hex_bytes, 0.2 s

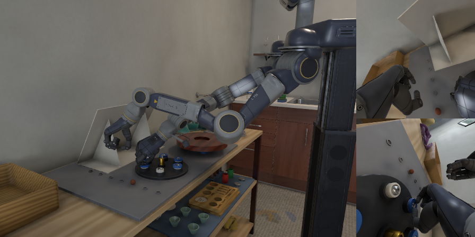R -141 408 1024, -38 87 32, -66 0 -75, 6, tips 17 31 105, 18 60 106, 6 43 73, -10 40 65, -21 39 59. L -218 317 920, 2 100 -1, 98 -2 -20, 9, tips 18 -30 106, 18 -64 108, 6 -43 74, -10 -41 66, -22 -39 59. Base. Camera 455, 0 20 98, 100 -1 0

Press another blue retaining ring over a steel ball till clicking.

82A7F584B800800800FA47FF82E7FB8007F37F87FF7FF7E97FF7FF7EB7FE8037E28048047FC800800800E7C800800800800800800800800800800800800800800800800800800
